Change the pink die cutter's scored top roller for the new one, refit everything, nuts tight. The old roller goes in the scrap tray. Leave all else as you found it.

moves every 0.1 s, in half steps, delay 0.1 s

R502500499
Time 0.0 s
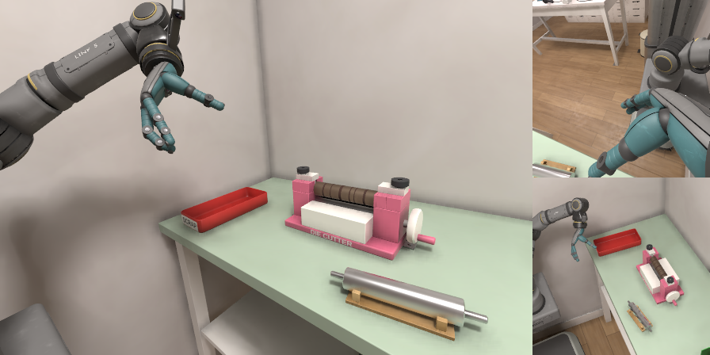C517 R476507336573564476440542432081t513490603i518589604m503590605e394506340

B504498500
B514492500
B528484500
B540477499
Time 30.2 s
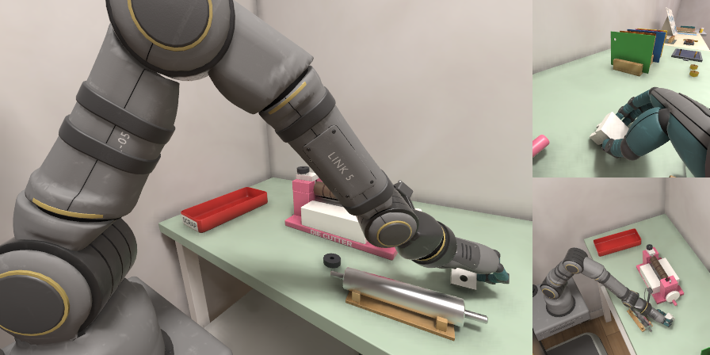C517 R578574334537574556584500445030t513517605i518560606m503560605e485485306

R500498500t500499500i500502500m500502500
R499492496t500498500i500502500m500503500
R492474488t500495500i500506500m500506500
R485448482498496501500t500492500i500508500m500507500
R485408486495490510500t500494500m500506500
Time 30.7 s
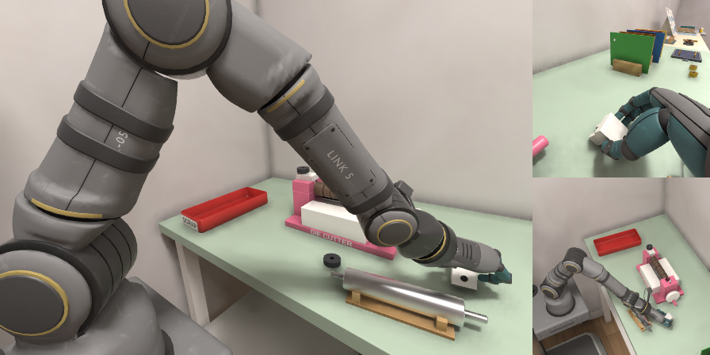C517 R577572333536574556584500445037t513514605i518564606m503564605e482483305

R491372497490482520500
R491348516486476528500
R484342533482472529500e439478508
R465360560477470527500e453484505
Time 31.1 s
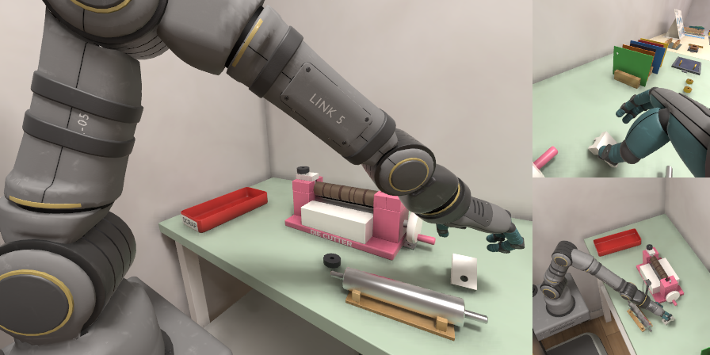C517 R574551333522581555589507454047t512510605i518569606m503569605e470478306

R444390586472468524500
R426430613469470521500
R413464632468472517500
R408486640468474513500
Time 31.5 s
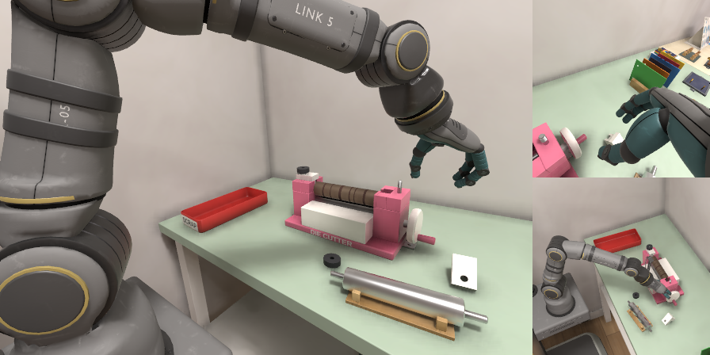C517 R564534348502590543594513469047t512510605i518569606m503569605e465476308

R406496643467474509500
R406500643468476504500
R404500644467478503500
R404500644470480499500
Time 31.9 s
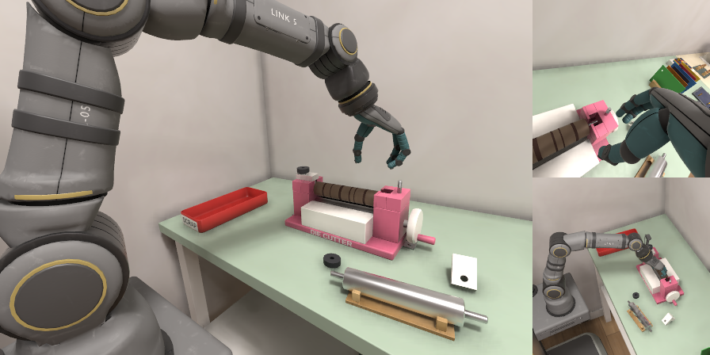C517 R548533371492597525597513480047t512510605i518569606m503569605e465477315

R404500642472482497500
R405502639475486494500
R407506632478488491500
R423526610483492487500
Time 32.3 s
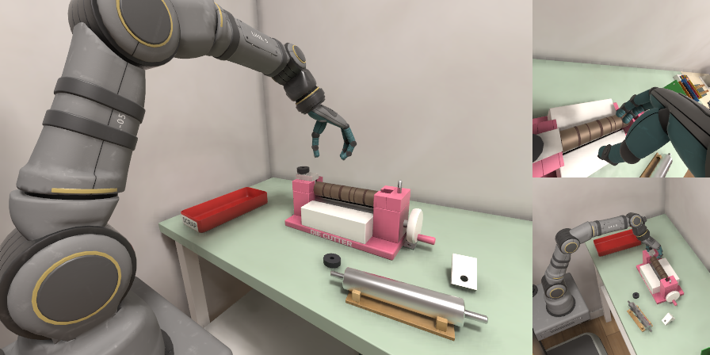C517 R532533394493599507599508488047t512510605i518569606m503569605e466482328

R441548583487494487500
R465562547492496490500
R484562522
R496544506
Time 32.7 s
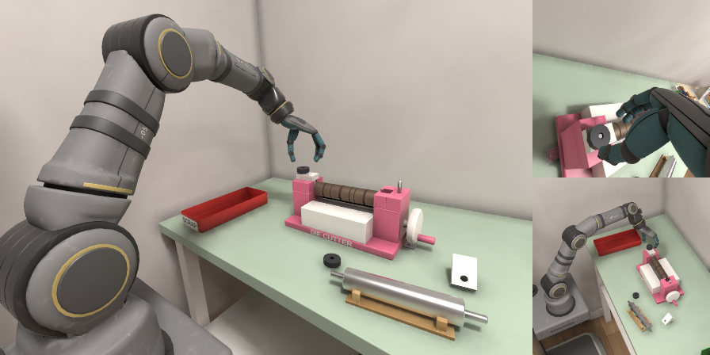C517 R523541408500600500600500491047t512510605i518569606m503569605e465486336

hold
hold
hold
hold
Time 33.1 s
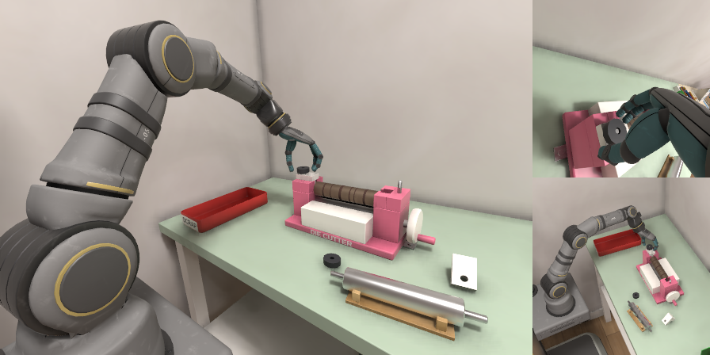C517 R522545408500600500600500491047t512510605i518569606m503569605e465487336

hold
hold
hold
R503500497
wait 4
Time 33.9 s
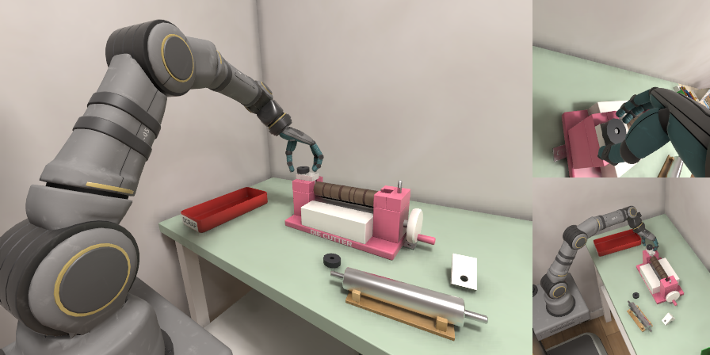C517 R523545408500600500600500491047t512510605i518569606m503569605e466487336

R500500500t500506500i500494500m500495500
R500502500t500512500i500489500m500489500
Rt500513500i500488500m500488500
R500502500500494500500t500512500i500488500m500488500
R500500500500462500500t500499500i500499500m500498500
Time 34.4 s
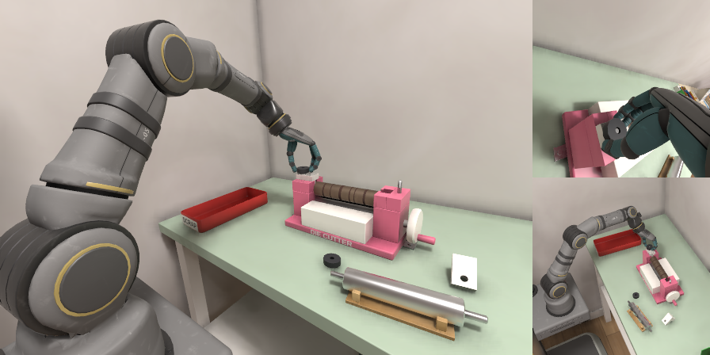C517 R523545408500600500600500492028t512518605i518559606m503559606e465487336

R499500498501424502500t501508498i500494498m501499499
R497500499501396502500t502518495i499488496m501497498
R497500499503384501500t502525492i499484495m501494497
R499498498502382499500t501523492i499484495m500493497
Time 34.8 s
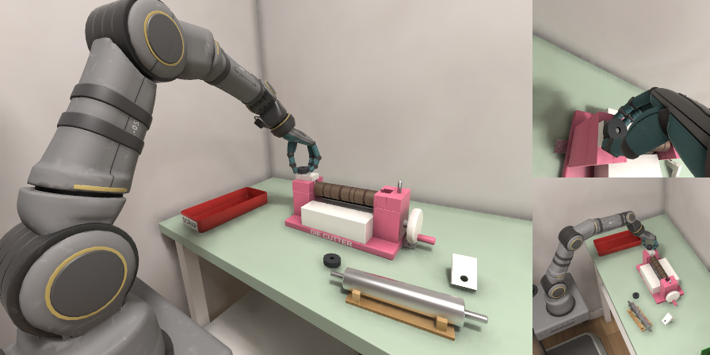C517 R522546408499600499591501541027t513520605i518559606m503559605e465481327

R499498498502388499500t501523493i499482495m500491498
R502496499501420497500t501522493m501491498
R502496499502456499500
hold
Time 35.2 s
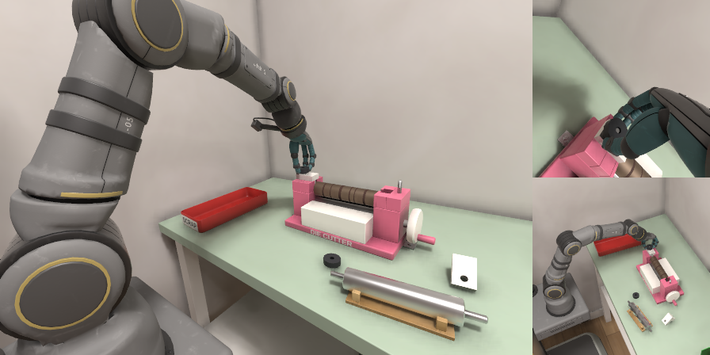C517 R522546408500600500559500580026t513520605i518559606m503559605e469480320

Rt500516495i500487496m501494498
hold
hold
Ri499488497m500494498
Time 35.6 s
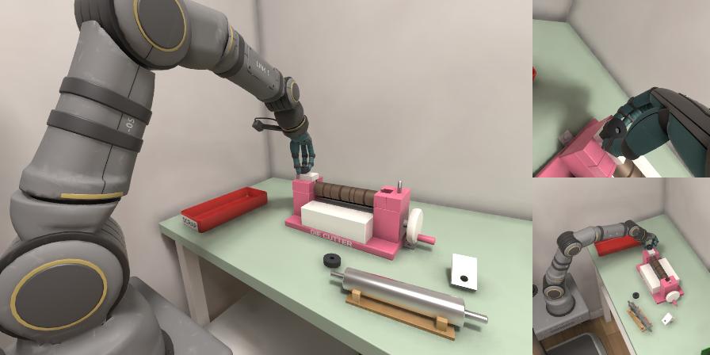C517 R522546408500600500558500581027t513519604i519558605m504558605e470480320

hold
hold
R499496498
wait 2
R468496494t500513497i499491497m501496498
R439494487t500504499i500497499m500498499
R425496470t501499500i500499500m500499500
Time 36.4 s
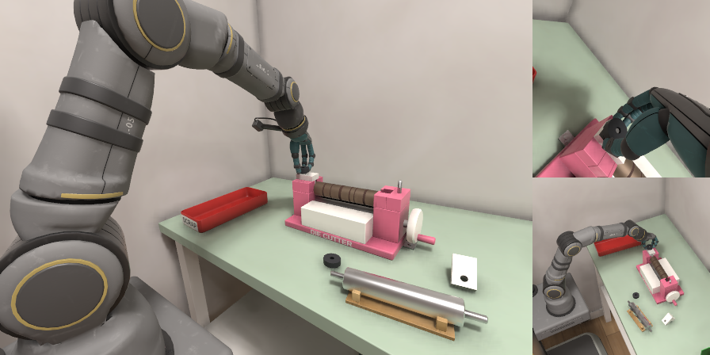C517 R521545408500600500558500581027t511522604i518560606m503563606e467479319

R435498450t501493501i500501500m500494499
R477500432t500493501i500505501m500490498
R520498426t500494500i500505500m499495498
R552500442t500493500i500507500m500503499
